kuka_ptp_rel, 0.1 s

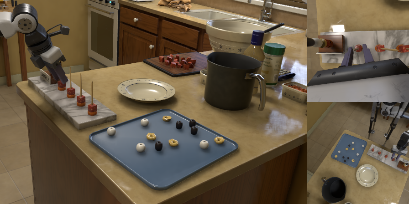R joints -90 87 68 122 97 87 -35, 676 215 62, 47 4 -88, 9 -100 0, 29. Torso joints 566. Camera 142 -720 466, 66 63 -41, 71 -70 7

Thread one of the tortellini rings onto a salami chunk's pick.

PTP_REL {A1 -0.92, A2 0.66, A3 -1.77, A4 1.73, A5 -1.78, A6 1.02, A7 -1.09}
